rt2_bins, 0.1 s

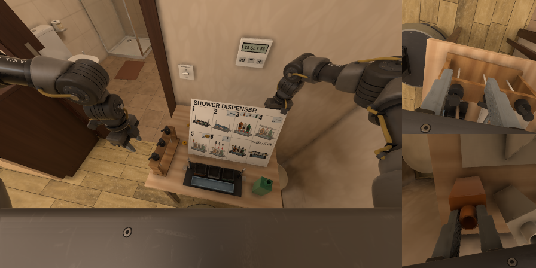R 612 -375 926, 0 0 -100, 1 100 0, 21. L 400 265 1011, 1 -1 -100, 98 -20 1, 43. Base. Head 0 56. Camera 121 0 1497, 56 0 -83, 0 -100 0

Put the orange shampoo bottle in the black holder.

0 128 128 134 128 128 130 254 128 128 128 128 128 128 156 128 128 128 128 128
